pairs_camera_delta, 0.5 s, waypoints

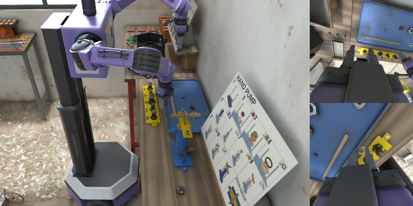R 49 9 1375, -1 78 62, -64 47 -61, 23. L 135 -333 1498, -2 79 62, 9 61 -78, 36. Base. Camera 931, 2 -79 -62

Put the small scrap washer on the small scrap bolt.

R: position x=-67 y=-30 z=+32 rotation rx=+0.1 ry=-0.3 rz=+0.3 grip=-23 | L: position x=+0 y=+0 z=+0 rotation rx=+0.0 ry=+0.1 rz=+0.0 | base forward=+0 left=+0 turn_left=+0.0
